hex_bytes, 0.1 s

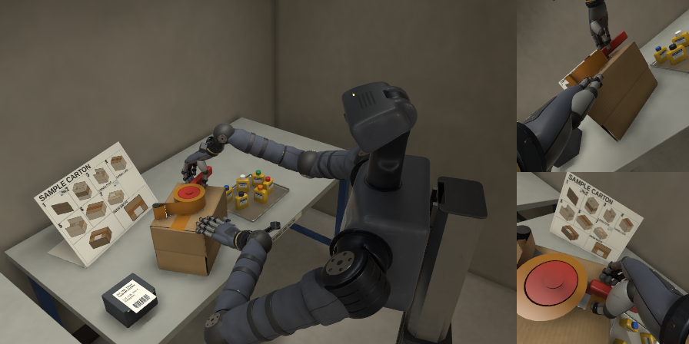R -243 858 1284, -7 98 -19, -90 2 43, 48, tips 15 15 124, 21 78 126, 4 78 125, -12 78 122, -27 80 109. L -136 952 1055, -32 89 31, 65 45 -61, 30, tips 56 -104 74, 27 -143 97, 4 -154 102, -18 -145 97, -40 -123 85. Base. Camera 1088, -1 54 84, 100 2 0

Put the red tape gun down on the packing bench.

80080080080080080095680080E8008007EC8008007EC8008007EC8008077E0800800800800800800800D82800800800800800800800800800800800800800800800800800800
